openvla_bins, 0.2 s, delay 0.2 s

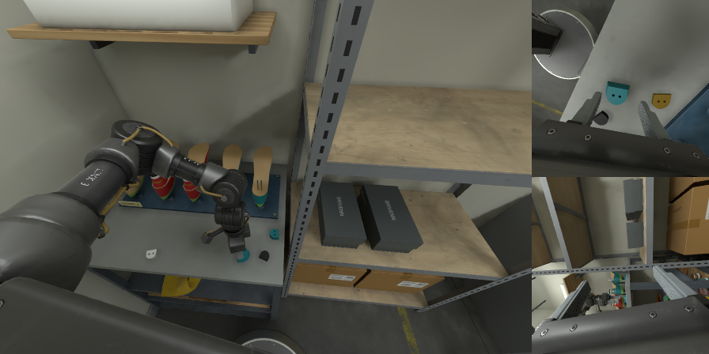R 215 604 488, 14 -79 60, 14 62 78, 110. L -95 239 704, 0 68 73, -22 -71 67, 65. Base. Camera 744, 0 -69 -73

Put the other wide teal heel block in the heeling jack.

128 128 128 128 128 128 255 127 128 128 128 128 128 150 128 128 128
